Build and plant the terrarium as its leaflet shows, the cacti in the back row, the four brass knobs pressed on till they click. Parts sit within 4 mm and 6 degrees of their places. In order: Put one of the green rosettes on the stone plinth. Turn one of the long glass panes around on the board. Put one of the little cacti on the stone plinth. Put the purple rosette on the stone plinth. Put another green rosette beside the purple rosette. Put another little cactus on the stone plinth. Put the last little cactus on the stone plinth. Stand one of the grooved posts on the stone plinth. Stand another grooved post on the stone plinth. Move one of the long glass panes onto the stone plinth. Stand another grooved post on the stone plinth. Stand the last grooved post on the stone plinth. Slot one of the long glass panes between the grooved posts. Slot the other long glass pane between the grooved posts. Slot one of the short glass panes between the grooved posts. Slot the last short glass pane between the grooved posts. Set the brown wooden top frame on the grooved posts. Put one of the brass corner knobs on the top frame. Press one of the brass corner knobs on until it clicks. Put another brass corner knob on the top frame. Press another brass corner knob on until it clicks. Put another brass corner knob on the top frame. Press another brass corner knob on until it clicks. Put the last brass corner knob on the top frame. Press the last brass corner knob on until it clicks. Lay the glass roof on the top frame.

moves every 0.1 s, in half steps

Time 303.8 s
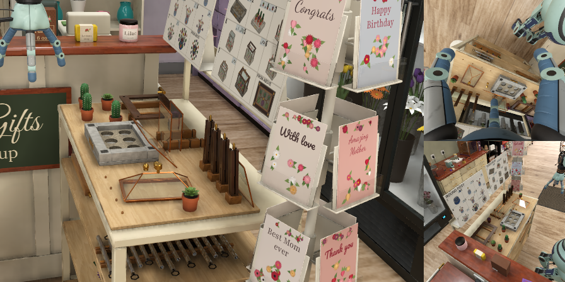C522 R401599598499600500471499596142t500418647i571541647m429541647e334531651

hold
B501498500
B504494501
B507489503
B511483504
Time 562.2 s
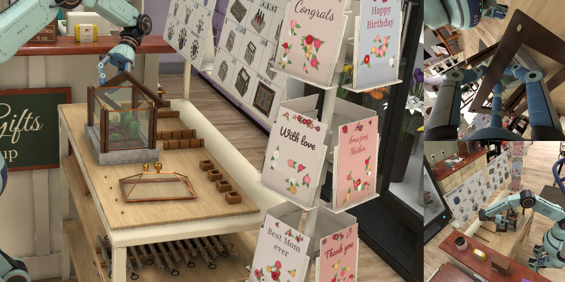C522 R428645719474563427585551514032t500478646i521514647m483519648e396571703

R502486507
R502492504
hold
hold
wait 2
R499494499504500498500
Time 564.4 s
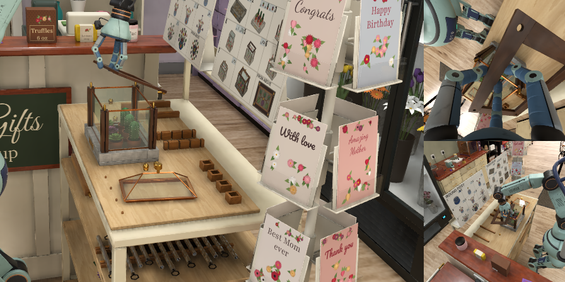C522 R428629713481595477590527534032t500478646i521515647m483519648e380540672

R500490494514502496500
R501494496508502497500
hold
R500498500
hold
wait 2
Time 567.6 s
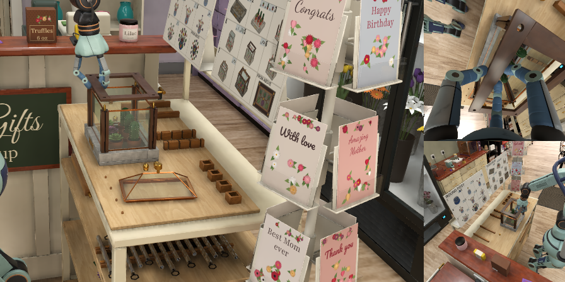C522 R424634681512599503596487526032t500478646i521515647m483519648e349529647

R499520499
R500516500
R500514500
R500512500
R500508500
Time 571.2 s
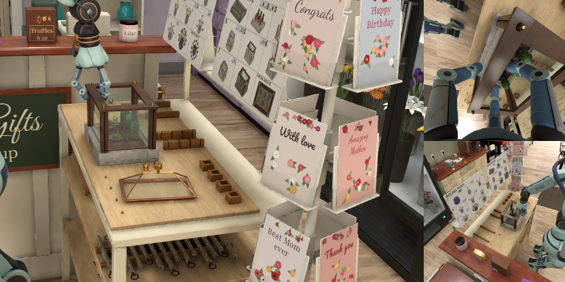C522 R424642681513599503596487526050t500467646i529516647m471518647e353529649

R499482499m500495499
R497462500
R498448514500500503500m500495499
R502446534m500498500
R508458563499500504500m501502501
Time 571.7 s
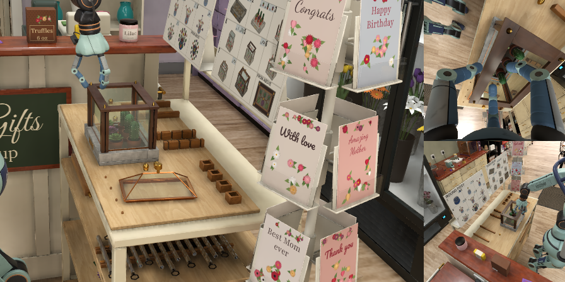C522 R424632685512599503596488526049t500467646i529516647m471513646e350529647

R510474589499498507500m501504501
R510488600499498507500
R511498603499498507500
R509516599500498506500
R510534594500500506500
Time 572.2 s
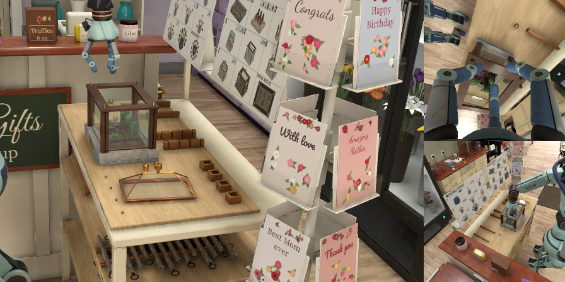C522 R427629710506600501596494528049t500467646i529516647m472516647e364532657

R508552587500500506500
R508564582500498506500
R507572573502498504500
R507578562502500504500
R506588551
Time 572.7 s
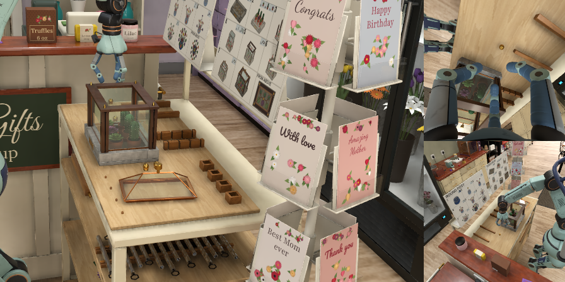C522 R428646731501600499596499528049t500467646i529516647m472517647e378541675

R504594538501498501500
R503592524
R502586510
R501566501
R500544500
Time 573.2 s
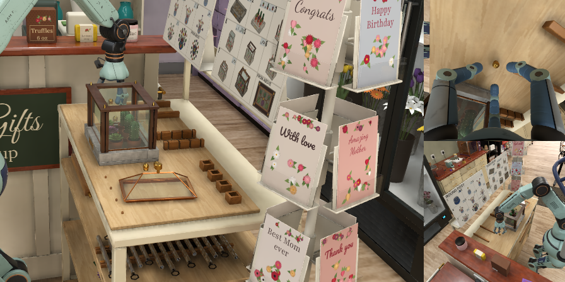C522 R429669737500600500596500529049t500467646i529516647m472517647e387551686

R499520499
R499506499
hold
hold
hold
R503506500t500511501i490494500m510494500
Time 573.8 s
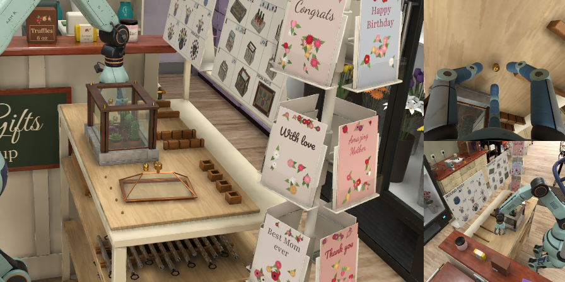C522 R429672737500600500596500529048t500468646i529516647m472516647e388551687

R507512498i489494500
R508520499t500502500i496498499m504497499
R506524500t500510496i486492494m514491494
R503524500t500505498i495497498m505497498
R501522499t500512496i488493495m512493495
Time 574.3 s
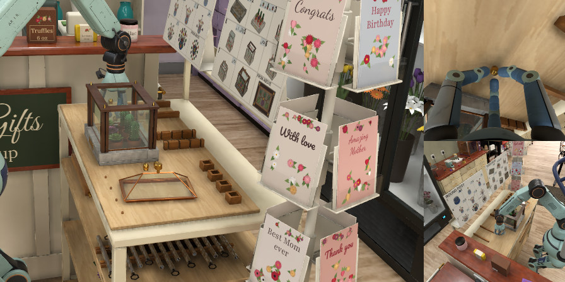C522 R430677737500600500596500529016t500482644i514508644m487507644e390554689

R501518499t500514494i484491491m516491491
R500516500t500496502i505503503m494504503
R500516500t500491504i509506505m490506505
R500518500t500490505i511507506m489507506
R500510500m494504502
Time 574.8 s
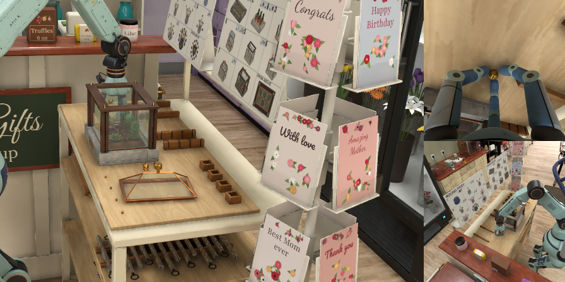C522 R431680737500600500596500529024t500480646i518510647m483510646e392556690

Rt500497501i503502501m497502501
Rt500497501m497502501
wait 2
R500500500t500496501
R497496500t500496502
R497496500i501501501
Rt500501500i499499500m501500500
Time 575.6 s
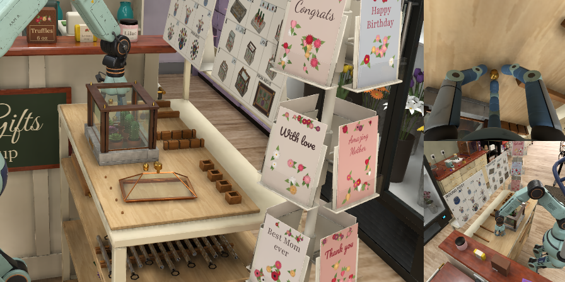C522 R430680737500600500596500529030t500477648i520512647m480511647e391556690

hold
Rt500502499
Rt500507499i494497499m505497499
Rm505497500
Rt500505500i495497500
Rt500505500i496498500m504497500
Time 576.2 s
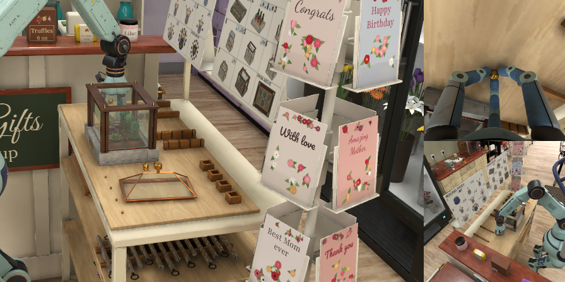C522 R430680737500600500596500529016t500484647i514508647m486509647e391556690

Rt500505500i496497500m505497500
Rt500501499i498499499m502499499
Rt500507496i490494494m510494494
Rt500513493i483490489m517490489
Rt500517490i479488485m521488485
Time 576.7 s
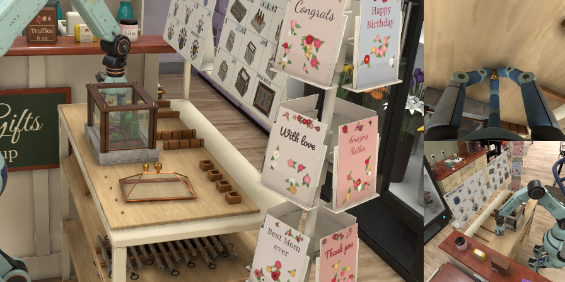C522 R430680737500600500596500529012t500486646i512507646m488507646e391556690

Ri480488486
Rt500516491i480489487m520488487
hold
hold
R500480500
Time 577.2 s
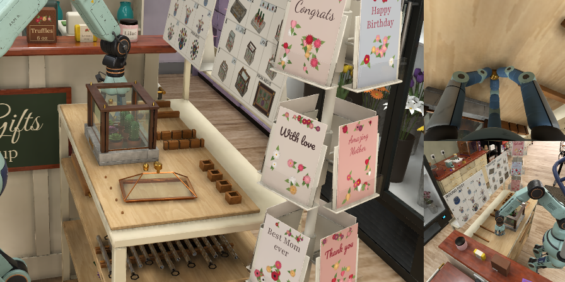C522 R430680737500600500596500529011t500486646i512507646m488507646e391556690

R500456500
R501430499
R503410497
R509402490
R517402481
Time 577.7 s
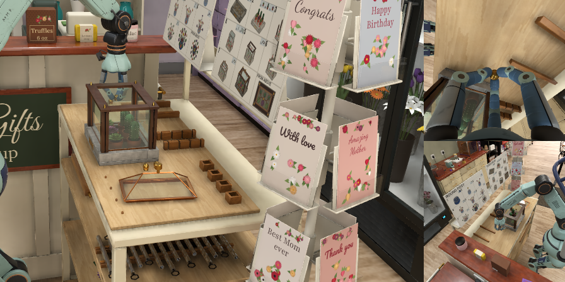C522 R432658735501600501596499529011t500486646i512507646m488507646e385547682

R524402470499498501500
R529408464499496501500
R536416457499496501500
R544424448499496501500
R550446437497496500500
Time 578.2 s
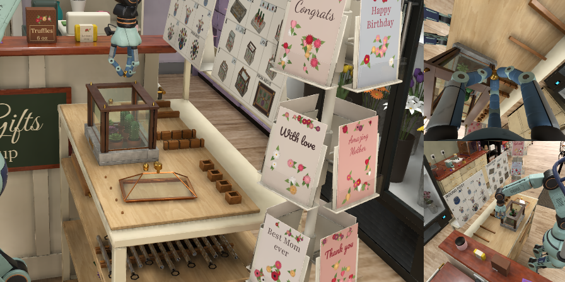C522 R441635723500600500595500533011t500486646i512507646m488507646e380540671

R550468435497496500500
R541486448497496500500
R529498464m519487487
R515502484
hold
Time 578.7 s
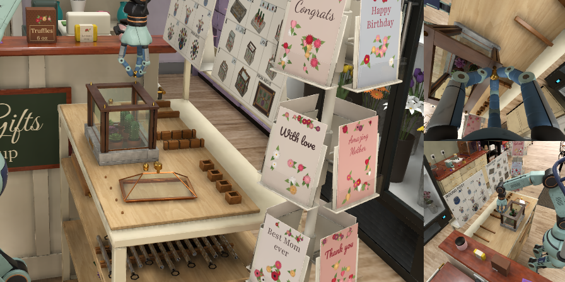C522 R449632713499600499594501535011t500486646i512507646m488507646e382540668

R500500500
hold
hold
R501510499
R501520499i481488488
R500520500
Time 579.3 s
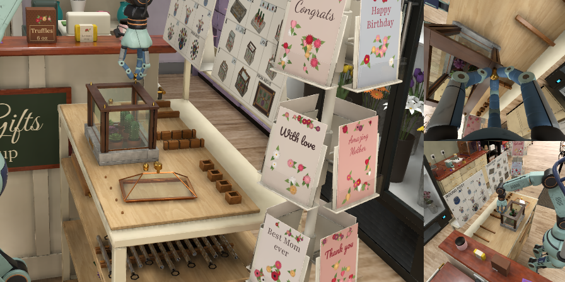C522 R449635713499600499594501535011t500486646i512507646m488507646e383541668

R500516500
hold
R500502500
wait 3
Rt500508496i490494494m510493494
Rt500501500i499500500m501500500
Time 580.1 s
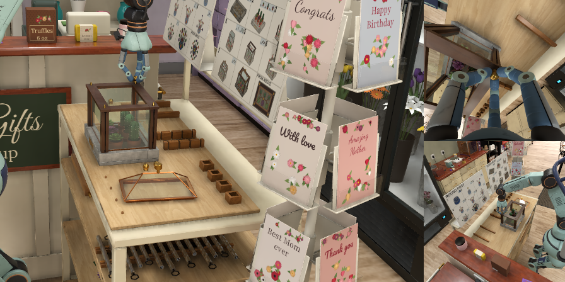C522 R449636713500600499594501535012t500486646i512507646m488507646e383541668

Rt500498500i502501500m498501500
Rt500496500i503502500m497502500
hold
hold
Ri502501500m498501500
Rt500499500
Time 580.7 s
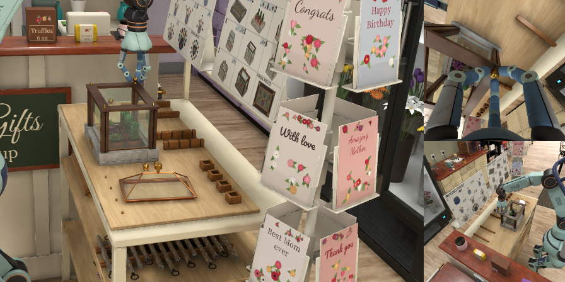C522 R449636713500600499594501535020t500481646i516509646m484510646e383541668

R500496500
R500488500
R500480500t500499500
R499480499503500500500
R499486499
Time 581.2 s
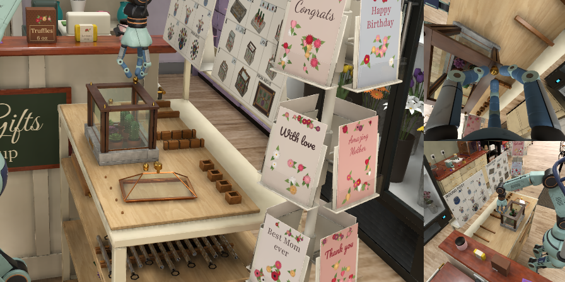C522 R449633713500600500594500535023t500480646i517510646m483510646e382540667

hold
hold
hold
Rt500504500i497498500m504497500
hold
Rt500504500i497498500m504497500
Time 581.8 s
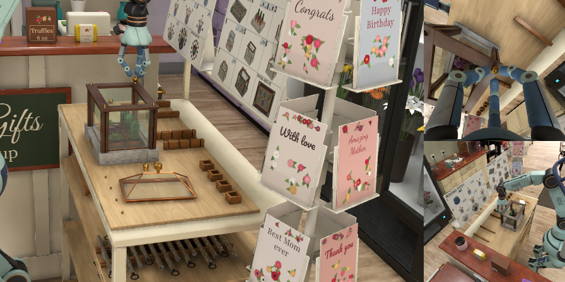C522 R449632713500600500594500535018t500483646i515508646m486508647e382540667

Rt500504500i496498500m504498500
Rt500504500m504498500
Rt500504500i496498500m504498500
Rt500504500i496498500m504497500
Rt500504500i496498500m504497500
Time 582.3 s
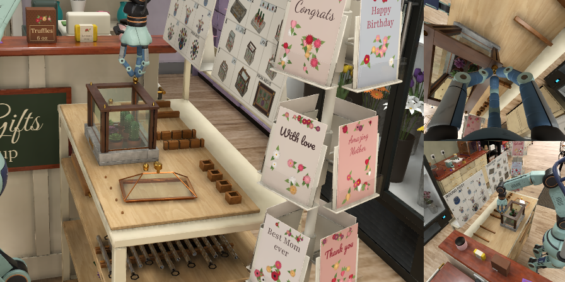C522 R449632713500600500594500535006t500489646i510506646m491505647e382540667

Rt500504500i496498500m505497500
Rt500504500i496497500
R500504500t500505500i496497500
R500512500t500504498i495497497m507496496
R500520500t500505498i494496497m508496496
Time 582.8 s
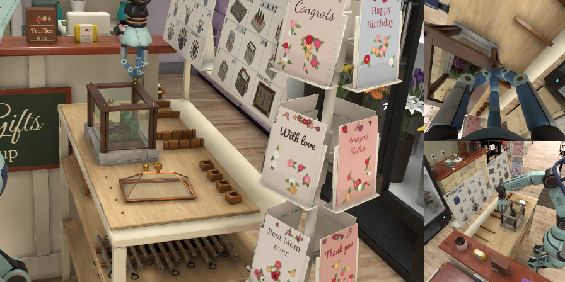C522 R449633713500600500594500535000t500492647i507504647m493504648e382540667

R500524500t500509495i489494493m512493493
R500524500t500508496i491495495m511494494
R500524500m511495495
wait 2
R500514500t500506497i492497496m508496496
R500506500t500498499i499501498m501500498
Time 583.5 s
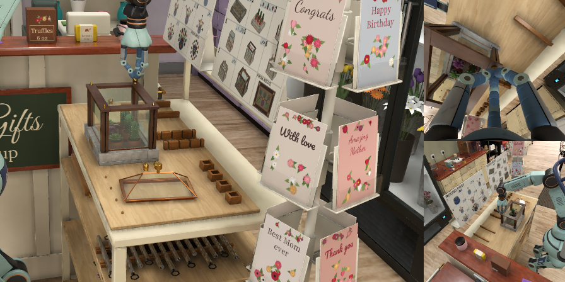C522 R449633713500600500594500535000t500492647i507503647m494503647e382540667

R500510500t500490499i507505499m492505499
R500516500t500488500i510507500m489507500
R500518500i511507501m488508500
R500516500i507504501m493504500
Ri502501500m498501500
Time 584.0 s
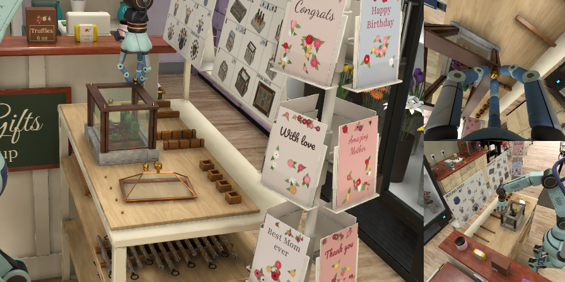C522 R449637713500600500594500535025t500480647i518510646m482510646e383541668

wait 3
Ri499500500
hold
hold
Rt500506499i497498500m504498500
Rt500506499i497498500
Rt500505500i496498500m504498500
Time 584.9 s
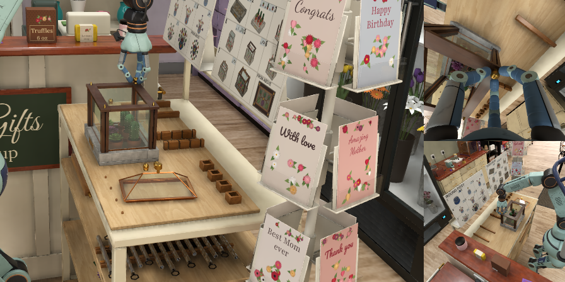C522 R449637713500600500594500535016t500485646i515509646m486508646e383541668

Rt500504500i496498500m504498500
Rt500499500i501500500m504497500
Rt500505497i493495496m507496496
Rt500512494i485491491m514491491
Ri484492491
R500498500i485492492m513493492
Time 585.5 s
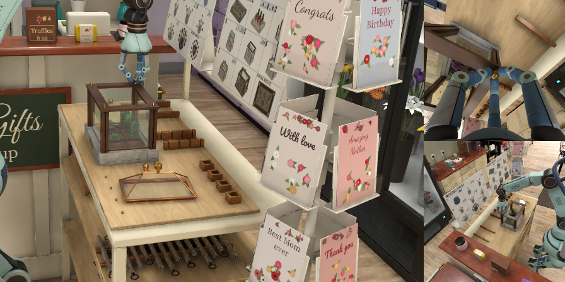C522 R449637713500600500594500535012t500487646i513508646m488507646e383541668

R500494500
R500492500
hold
Rt500512493i484490490m515491490
Rt500514493i482489489m517490489
Rt500516491i480488487m519489487
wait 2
R500502500
R500504500
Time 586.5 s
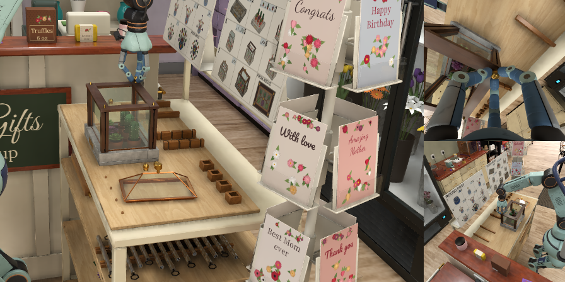C522 R449637713500600500594500535011t500487646i513508646m489507646e383541668

R500504500
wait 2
Rt500512494i485490491m514492491
Rt500504498i495497497m505497497
Rt500499500i501500500m499500500
Rt500497500i503501500m497501500
Rt500496500i503502500m496502500
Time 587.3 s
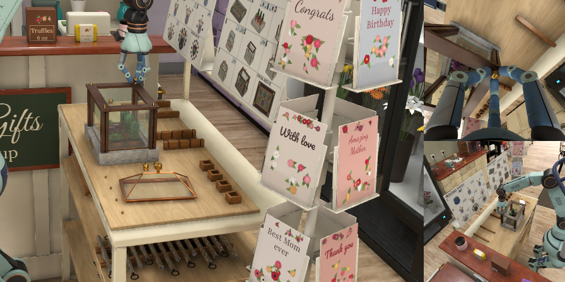C522 R449637713500600500594500535017t500484646i516509646m486508646e383541668

hold
Rt500497500i501501500m497502500
hold
Rt500498500i501500500m498501500
Rt500498501m499501501
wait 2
R500480500
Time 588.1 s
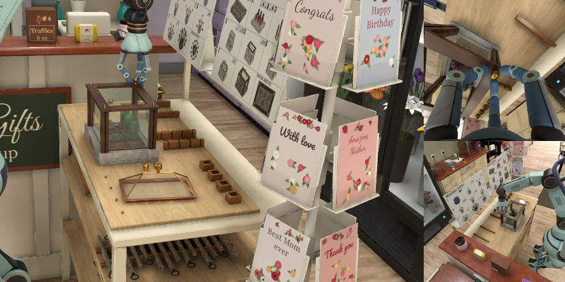C522 R449637713500600500594500535025t500479647i518510646m482510647e383541668

R497462503500498500500
R494450513500492500500
R487454526500486500500
R479482548500478500500
R470516567500470500500
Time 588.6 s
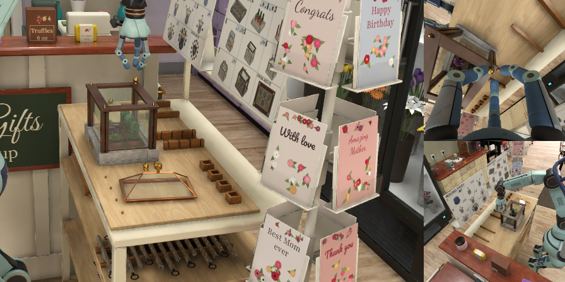C522 R446627719500600500590500544025t500479647i518510646m482510647e380540669

R468534573500466500500
R466536574500464500500
R466536574500464500500
R466540574500464500500
R466542574503464500500
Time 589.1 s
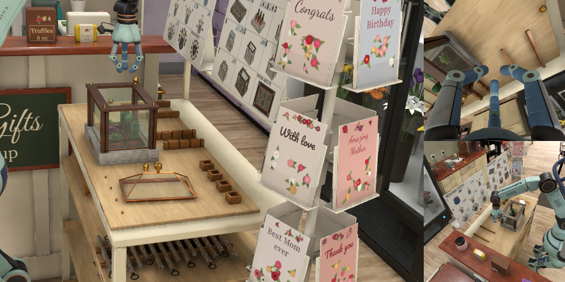C522 R437637738500600499570501571025t500479647i518510646m482510647e383545679

R465546573503464500500
R466550572500466500500
R466554574500464500500
R466558574501464501500
R466562574503464500500
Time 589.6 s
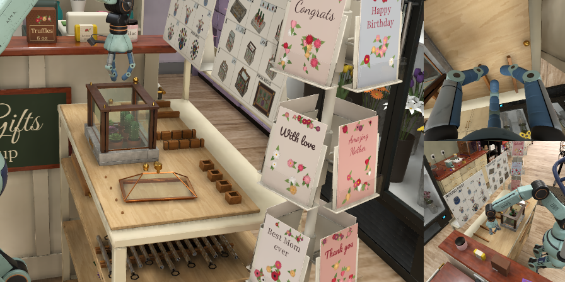C522 R428651759500600499543501590025t500479647i518510646m482510647e384553693

R468564573501466499500
R467564570501466499500
R469562569501466501500
R473556561501470501500
R479542545501478499500
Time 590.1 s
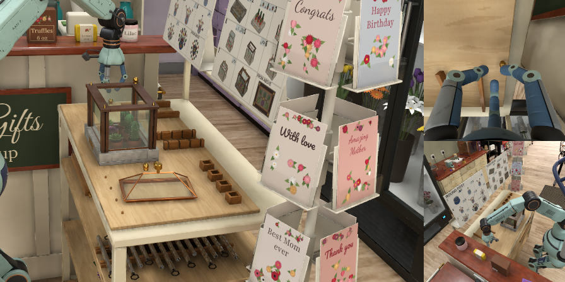C522 R420668777499600499513501599025t500479647i518510646m482510647e385567708

R485528532501484499500
R492512515
hold
R500500500
hold
hold
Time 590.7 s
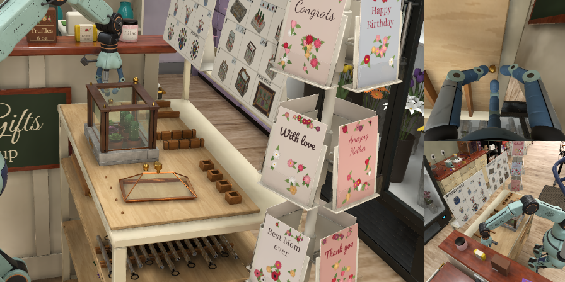C522 R418672782500600500506500600025t500479647i518510646m482510647e384571711

hold
R508510499
R515522498
R514532499
R507536501
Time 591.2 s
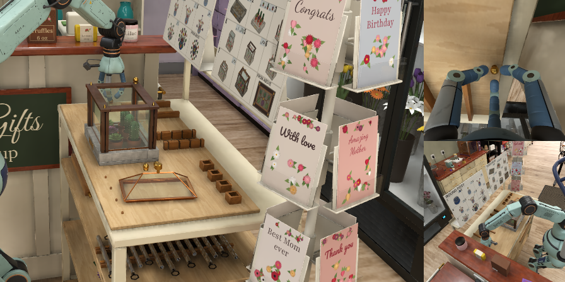C522 R420677781500600500506500600025t500479647i518510646m482510647e386573712

R501534501
R500524500
hold
R500506500m499500500
R500506500
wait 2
R499500499
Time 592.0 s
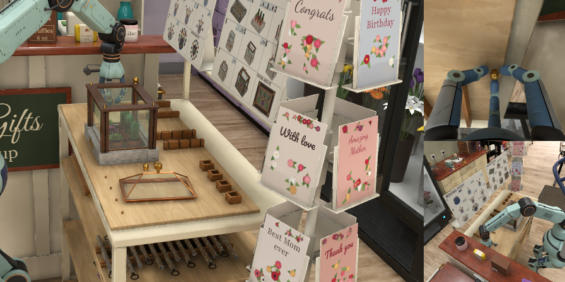C522 R420680781500600500506500600025t500480647i518510646m482511647e387576714

R497496500
Rt500499500
R500496500
hold
hold
Rt500505500i496498500m504498500
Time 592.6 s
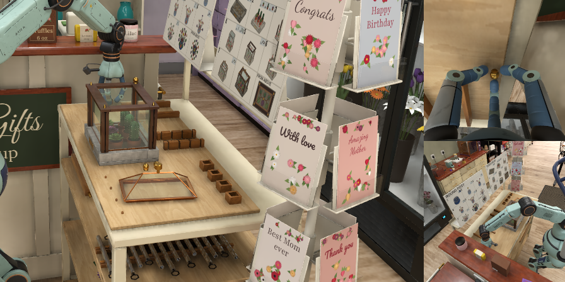C522 R420680781500600500506500600026t500479647i518510646m482510647e386575713

hold
Rt500505500m505497500
Rt500505500i496498500m505497500
Rt500505500i496498500m505497500
Rt500500499i498499500m501500499
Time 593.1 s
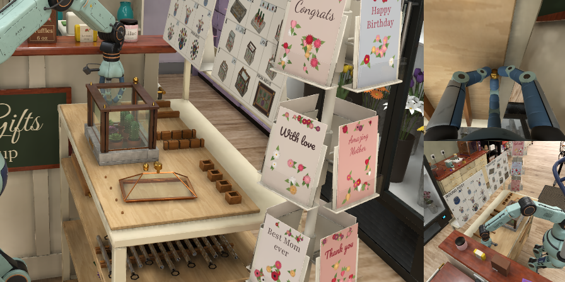C522 R420679781500600500506500600014t500485647i514508647m487508648e386575713

Rt500506497i492496496m509495495
Rt500513493i485491490m517490489
Rt500518490i479488485m522487485
Rt500512494i486492492m515491491
hold
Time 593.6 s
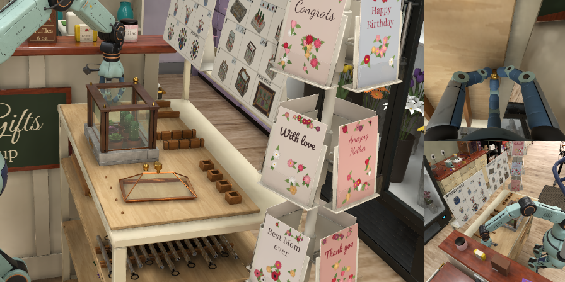C522 R420680781500600500506500600011t500487646i512507646m488507646e386575713

Rt500511495
hold
R499498499
R499484492
R500470479
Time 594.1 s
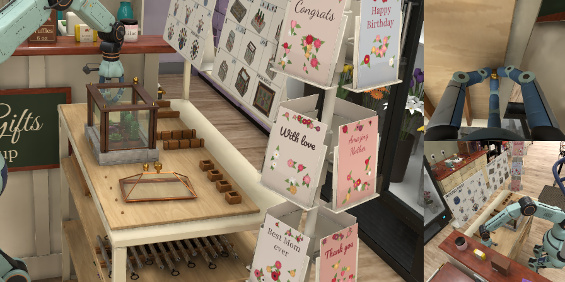C522 R420678781500600500506500600012t500486646i513507646m488507646e386574713

R498458451500502500500
R495450427
R496444414500504500500t500512494i485492491m516491491
R496444411499504501500t500514493i483491490m518490489
R497444409t500515492i481490488m520489487
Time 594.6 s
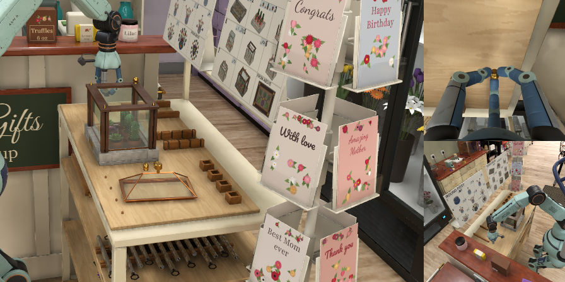C522 R419665762500600501508499600012t500487646i512507646m488507646e383556698

R496442408497504500500t500516491i480490487m521488486
R496442408
R496444411499504501500
R497444409
R496444411496502502500
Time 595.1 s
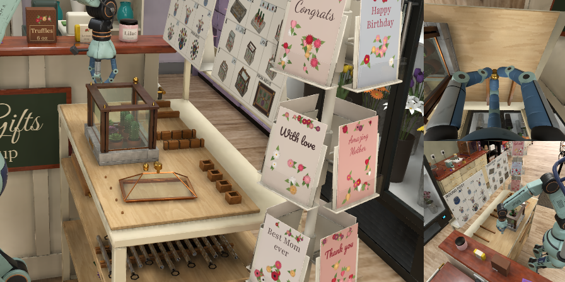C522 R418650737500600501511499599011t500487646i512507646m488507646e376541677

R494442410496504502500
R496444411
R499444408499504501500
R497444409497504500500
R496446414497504500500
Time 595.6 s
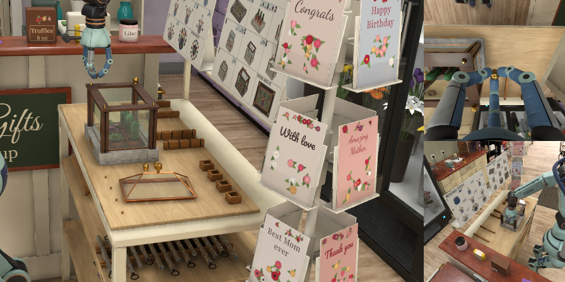C522 R417635713500600500515500599011t500487646i512507646m488507646e364532658

R497452422
R498480445
R501506469
R502512489497502500500t500513494i483491490m518490489
Rt500510495i486493491m515492491
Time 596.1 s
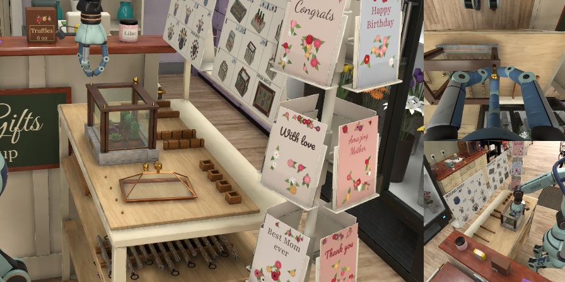C522 R417631700499600499516501599011t500487646i512507646m488507646e357530651

hold
hold
Ri485493492
hold
hold
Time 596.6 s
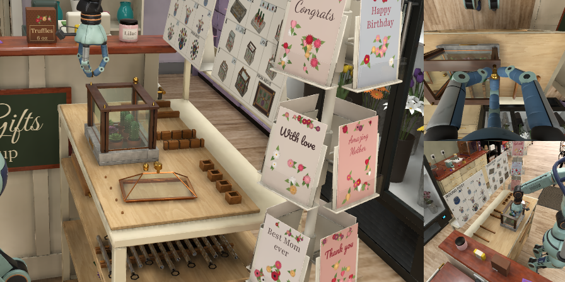C522 R416631700499600499517501599012t500487646i513507646m488507646e357530651

R500510500
R500520500
R500522500
R501516501
R500514500
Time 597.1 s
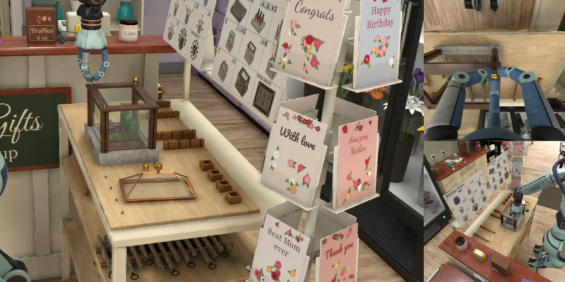C522 R417635700499600499517501599012t500487646i513507646m488507646e359530652

R500512500
hold
R500502500
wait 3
Rt500505497i492496496m508496496
Rt500499500i499500500m501500500
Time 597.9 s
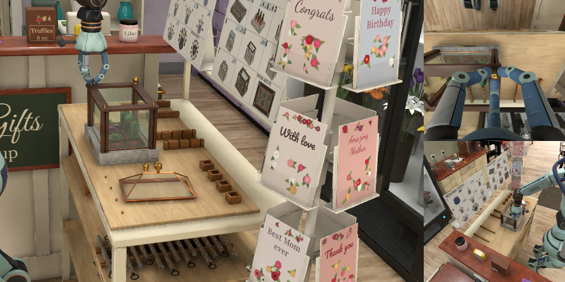C522 R417636700499600499517501599012t500487646i513507646m488507646e360530653

Rt500498500i502501500m498501500
Rt500496500i504502500m497502500
hold
Ri502501500m498501500
Rt500498500m498501500
hold
